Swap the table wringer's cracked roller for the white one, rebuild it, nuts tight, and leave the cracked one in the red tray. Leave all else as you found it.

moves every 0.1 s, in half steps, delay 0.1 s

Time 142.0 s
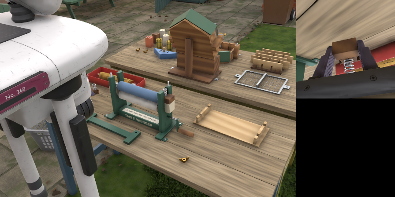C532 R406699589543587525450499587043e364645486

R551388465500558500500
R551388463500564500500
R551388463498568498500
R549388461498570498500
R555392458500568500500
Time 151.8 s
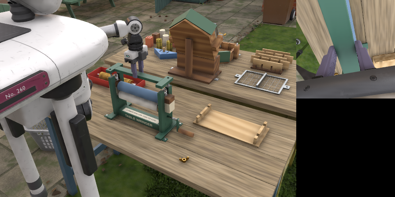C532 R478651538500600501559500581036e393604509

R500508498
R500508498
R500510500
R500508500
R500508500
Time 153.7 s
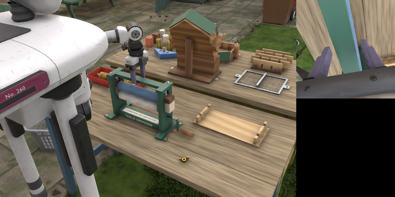C532 R478658538500600500559500581056e392607510

R496474502
R479464509500498500500
R450466521500496500500
R420474533500492500500
R399478539500486500500
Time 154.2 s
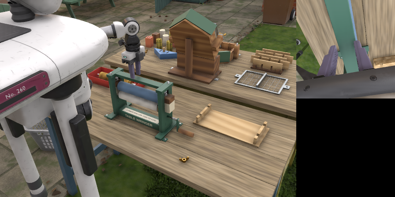C532 R472651540500600501558500582032e389604508

R387484542500482500500
R383492544500478502500
R383506542500476502500
R385522540500476500500
R391542537500476500500
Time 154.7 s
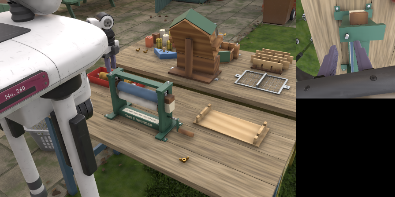C532 R443648551499600500543500590032e373604496

R400562531500476500500
R410580528502474502500
R420592523502474502500
R429602519500476500500
R437608516500478500500
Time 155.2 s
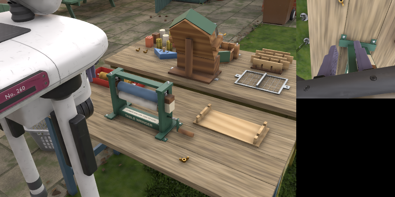C532 R416666559499600500520500598032e362614487

R443610516502480500500
R449610515502482500500
R455598513500486500500
R463574511500492502500e502544498
R475546508e500528496
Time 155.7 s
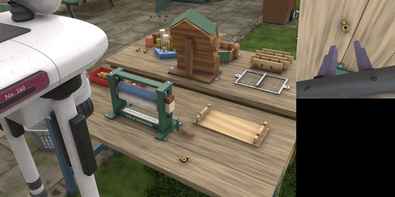C532 R401695563500600500503500600032e360628484

hold
hold
R500498500
hold
R502510500
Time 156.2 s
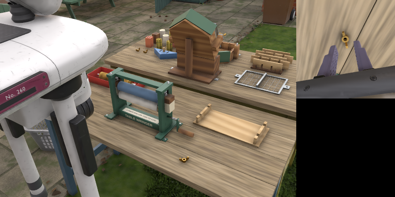C532 R398701565499600500502500600032e360632484

R504528498
R504542496
R502548498
R500544500
R500536500
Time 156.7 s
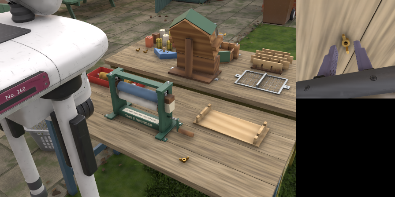C532 R398709564499600500502500600032e360635484

R500522500
hold
hold
R500500500500500500468
hold
hold
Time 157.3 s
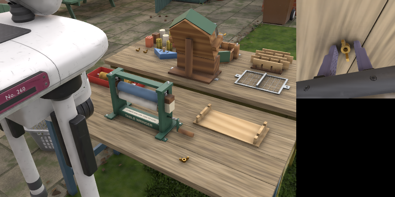C532 R398714564499600500502500600032e361638484

hold
hold
hold
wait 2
R502474500
R506444500
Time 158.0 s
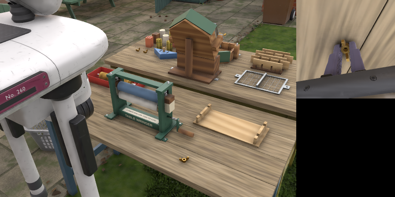C532 R398714564499600500502500600016e361638484

R518410499500496498500
R528390498500494498500
R538376497500492500500e500444506
R545372493500492500500
R551372489498490500500
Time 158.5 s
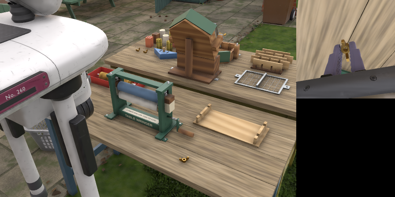C532 R404690564499600501498499600016e360626485

R557376486498490500500
R570388479500490500500
R584400474500490500500
R600418469498490500500
R609440467498492500500
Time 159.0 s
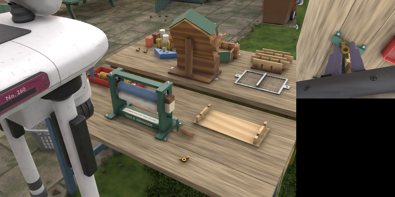C532 R422658559499600501488499599016e365610489

R596470473
R574492479500498498500
R541502489500498498500
hold
hold
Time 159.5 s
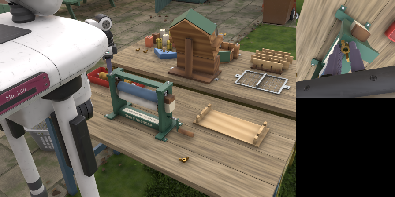C532 R444650552499600501484499599016e374604497

hold
R500506502
R500510502
R500512500
R500510500502508500500
